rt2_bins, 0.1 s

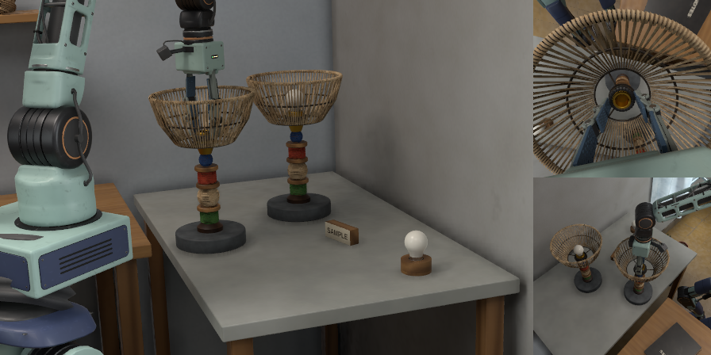R 490 43 1004, 0 -1 -100, 16 99 -1, 54. Base. Camera -962 -1171 1350, 79 57 -24, 58 -81 -4

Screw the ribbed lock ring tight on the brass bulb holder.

0 128 128 128 128 128 84 170 128 128 128
